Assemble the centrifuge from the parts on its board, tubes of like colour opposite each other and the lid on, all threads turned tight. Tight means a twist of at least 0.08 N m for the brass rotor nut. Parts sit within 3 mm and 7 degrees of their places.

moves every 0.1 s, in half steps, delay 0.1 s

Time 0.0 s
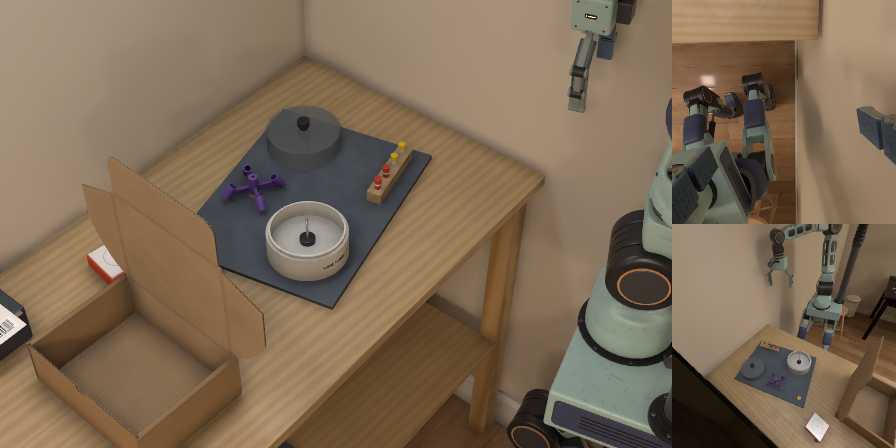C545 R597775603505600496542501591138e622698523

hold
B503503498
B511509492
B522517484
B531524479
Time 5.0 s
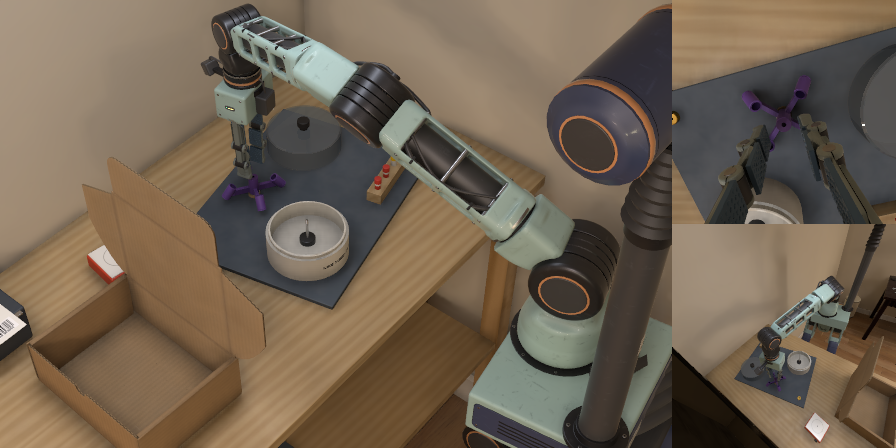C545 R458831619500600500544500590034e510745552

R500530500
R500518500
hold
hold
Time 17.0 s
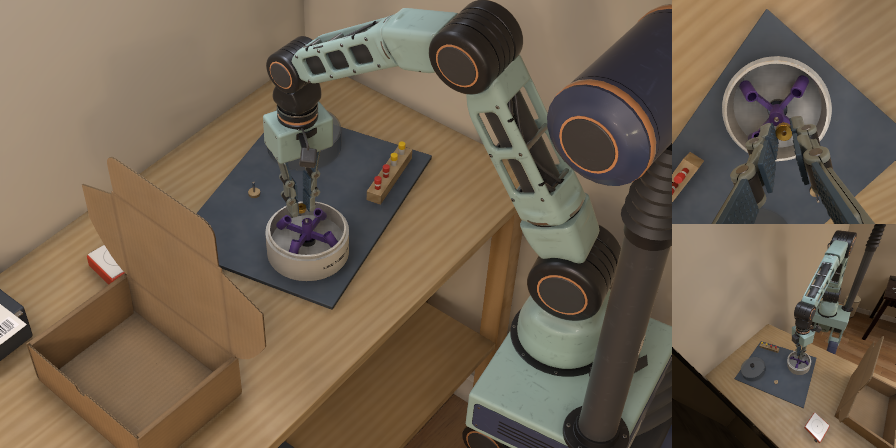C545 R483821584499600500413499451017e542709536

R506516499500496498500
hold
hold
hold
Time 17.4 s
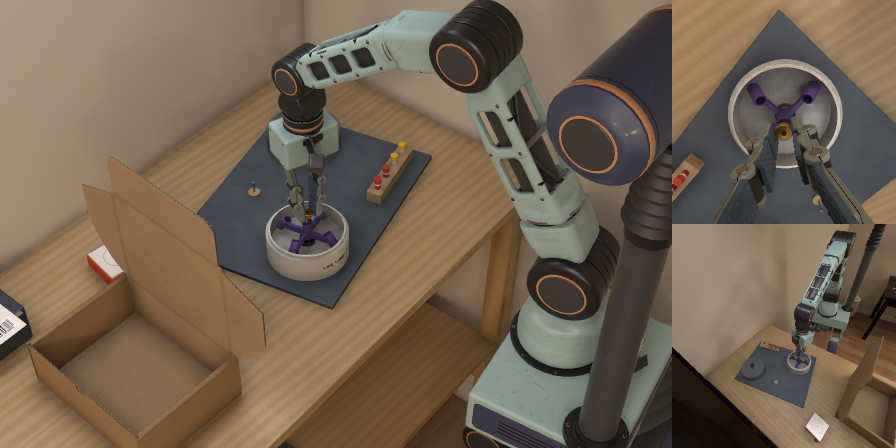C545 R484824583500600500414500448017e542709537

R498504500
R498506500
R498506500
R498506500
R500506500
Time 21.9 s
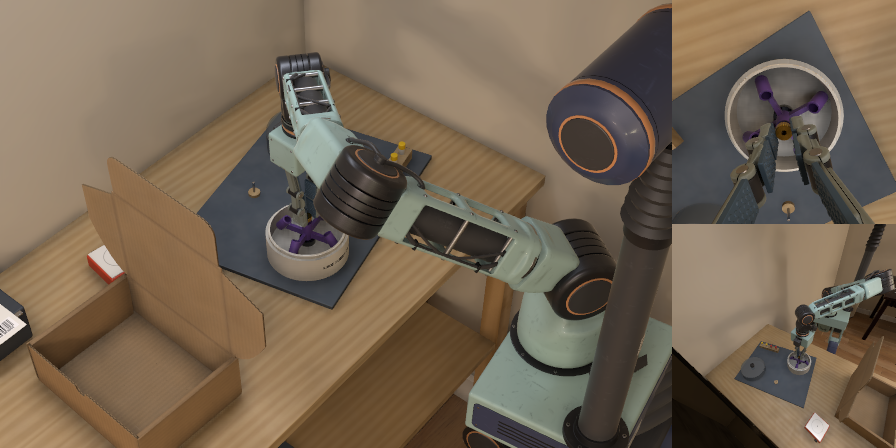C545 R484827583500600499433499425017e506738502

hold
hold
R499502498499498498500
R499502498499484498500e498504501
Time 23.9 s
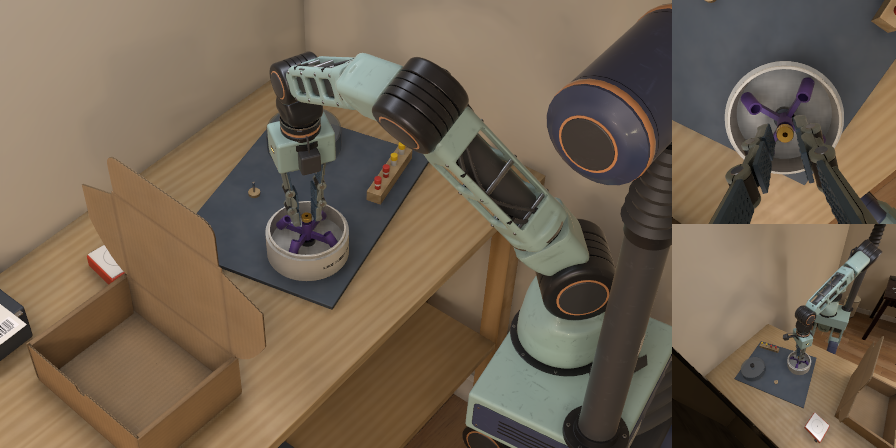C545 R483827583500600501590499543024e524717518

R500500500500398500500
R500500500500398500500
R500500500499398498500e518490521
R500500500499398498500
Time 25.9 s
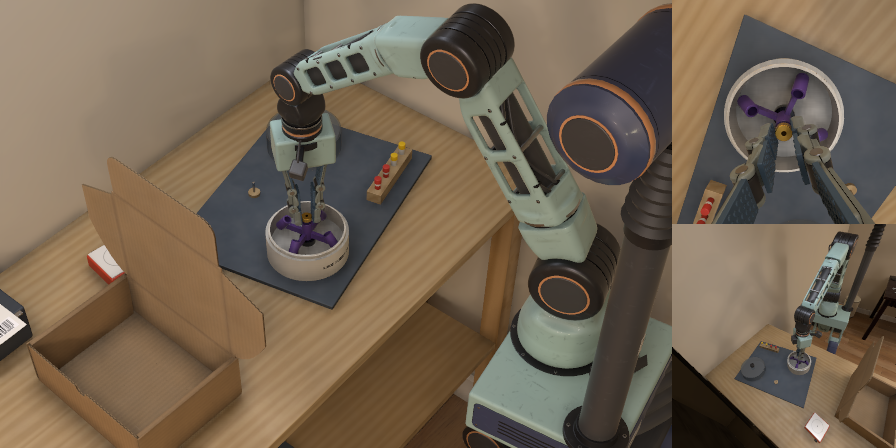C545 R484827583500600500402500478018e539710536

hold
hold
R496500499500508500500
R496500499500546502500
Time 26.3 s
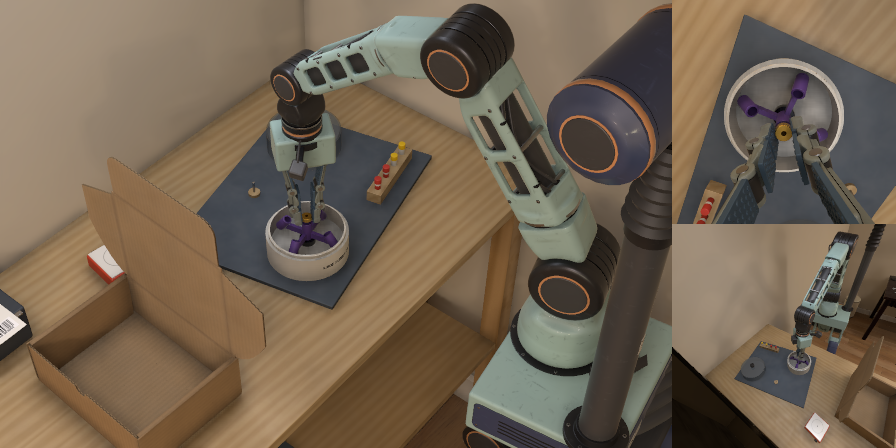C545 R484827583500600500402500479017e539710536

R498500500500586502500
R496500499500604500500
R496500499500608500500e481506475
R496498499501606502500
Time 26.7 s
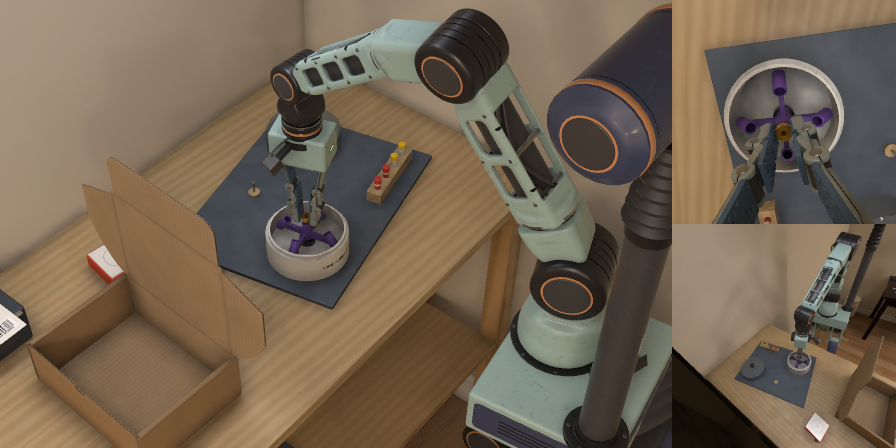C545 R484827583500600500408500540017e538710534

R496498499502608500500
R496498501502608500500
R496498501501608502500
R496498501501608502500e479508475
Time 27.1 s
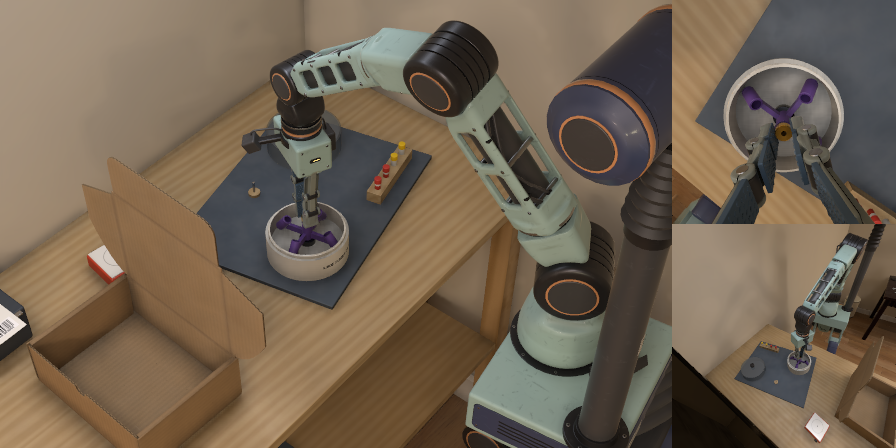C545 R484827583501600500465500594017e534712529

R496498501502608500500
R496498501502608500500
R498498501503606503500
R498498501503608503500
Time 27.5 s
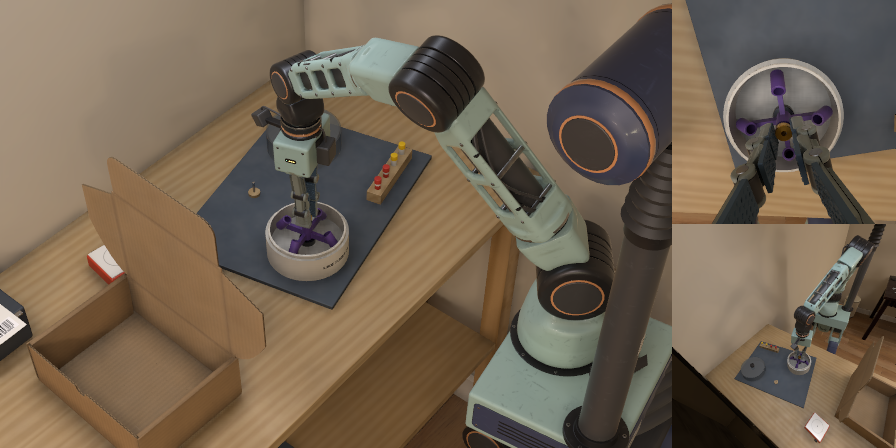C545 R484827583501600499544500590017e529714524

R498498501502608500500e474518469
R497498503502606500500
R498496501502608500500
R497496503502608500500
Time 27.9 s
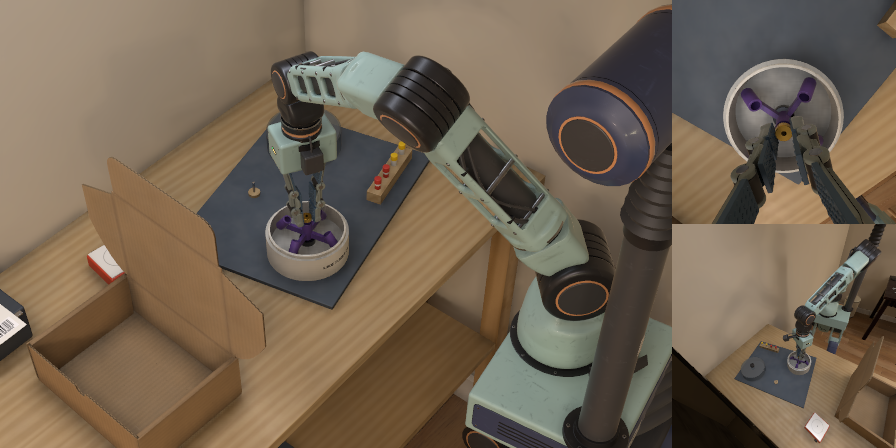C545 R484827583500600500595500530017e525717518

R498496501502606500500e471524468
R498496501504606501500
R498496501504608501500
R500496502502606500500
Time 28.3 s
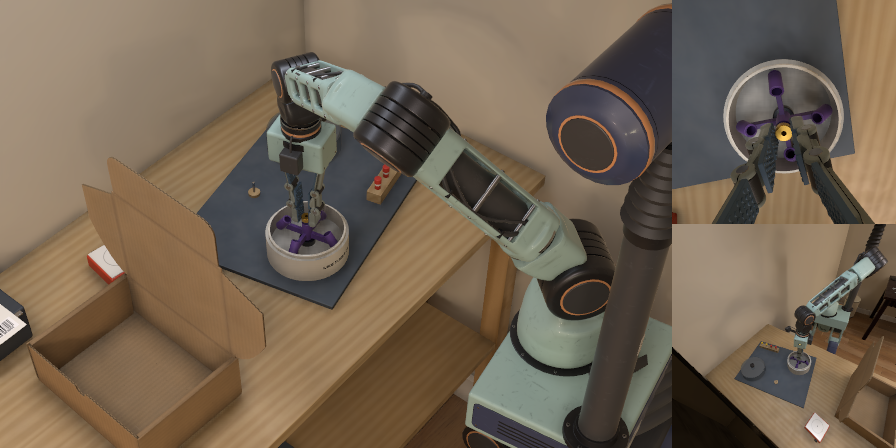C545 R484827583501600500587499451017e519722512

R500496502502606500500e472532473
R500496502502606500500
R500496502502604500500
R500496502504606501500e475536474
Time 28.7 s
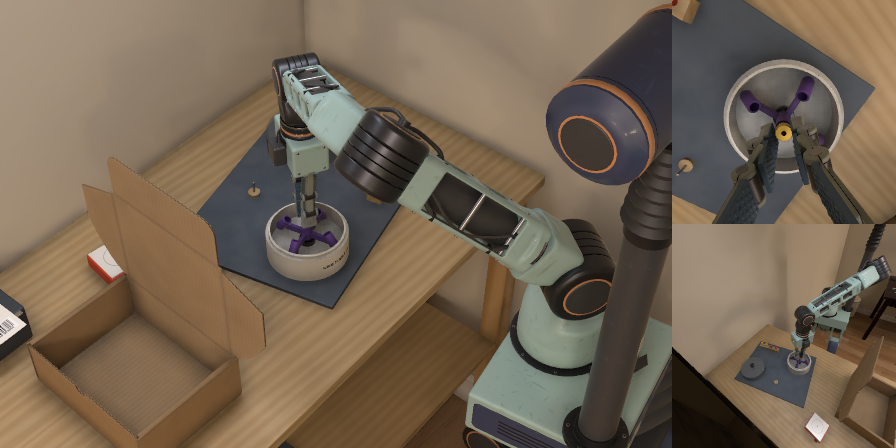C545 R483827583501600499526499403017e513728507

R500496502504606501500
R500496502504606501500
R500496502502600500500e478536480
R500496500502560500500
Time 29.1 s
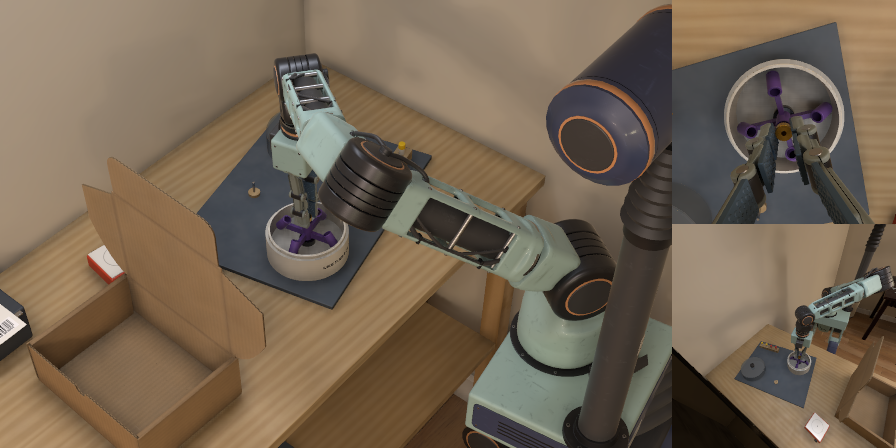C545 R483827583500600499448499415017e508736503

R500496500502520500500
hold
hold
R500496500500500500510
R500496500500500500507
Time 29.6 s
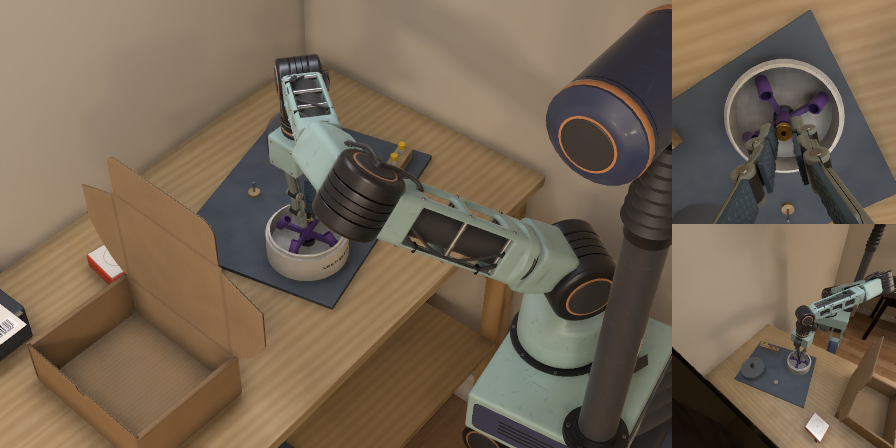C545 R483827583500600500434500425017e506739501

R500496500
hold
R500502500500492500500
R500502500500476500500
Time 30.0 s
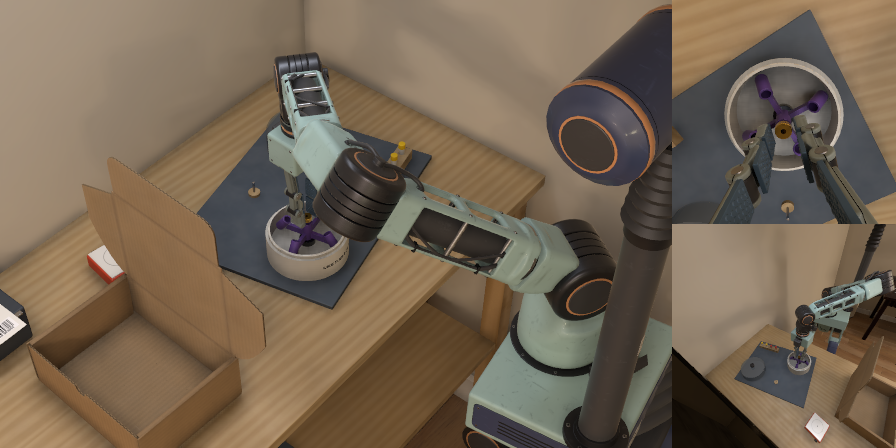C545 R483827583500600500434500425024e506739501

R500502500500452500500
R502500500500422500500e514476510
R502500500500402498500
R500500500500398498500
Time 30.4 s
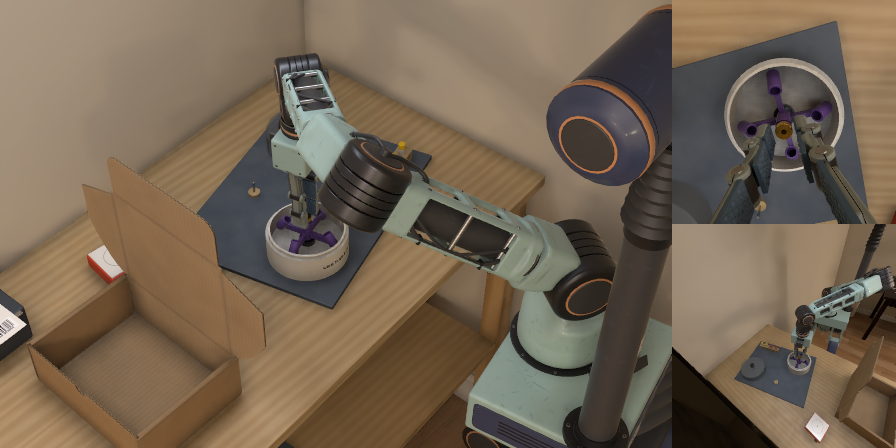C545 R483827583500600500465500406024e508735503

R498500500498396500500
R500500500498398500500
R500500500500396500500e524470520
R500500498500396498500
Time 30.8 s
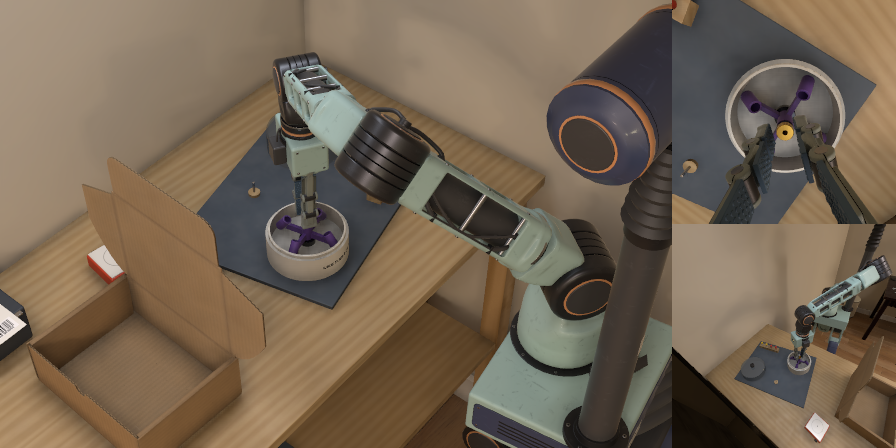C545 R483827583500600500541500409024e514727508

R500500500500398498500
R500498502498396500500
R500498500498398500500e525476526
R500500500500398500500
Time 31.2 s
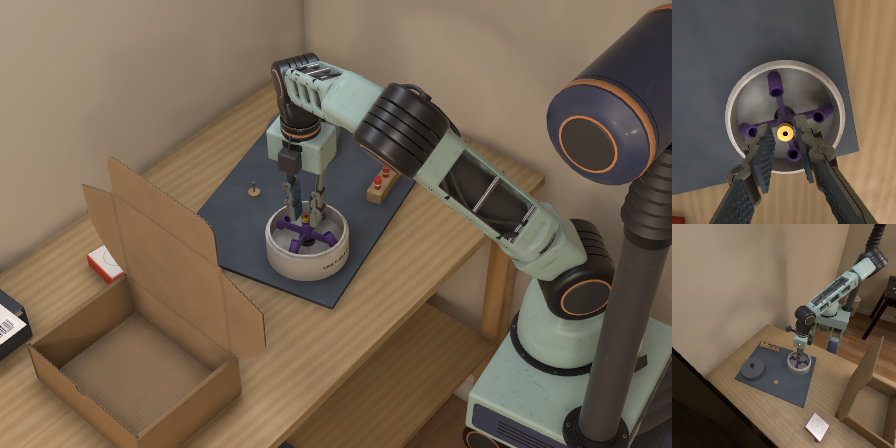C545 R483827583500600500594500466024e519721513

R500502498500396498500
R500500500499398498500
R500498500498396500500e521484524
R500500500500398500500
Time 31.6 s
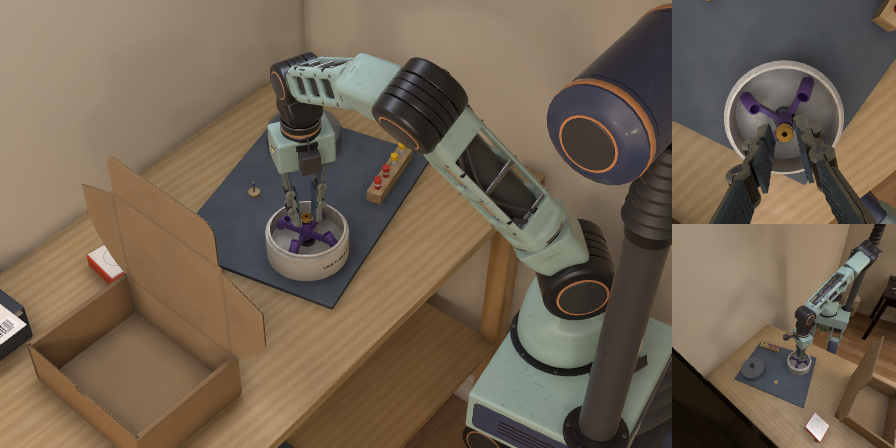C545 R483827583501600500591499542024e525716518

R500500500500398500500
R500500500499398498500
R500500500498396500500
R500500500500396500500e518492521
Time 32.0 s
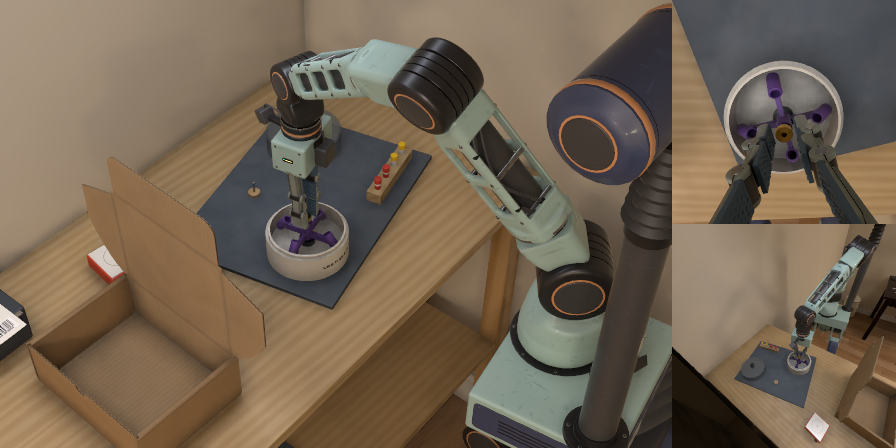C545 R483827583500600500535499594024e530713524

R500500500500398500500
R500500498500398500500
R500500500500398500500
R500500500500398498500
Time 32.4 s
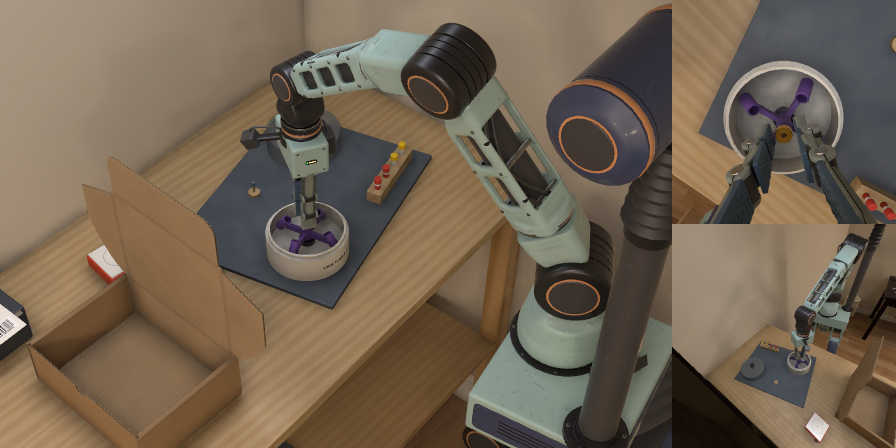C545 R483827583500600501458499591024e534711528

R500500500499398498500e510498517
R500500500498396500500
R500500500498398500500
R500500500500398500500
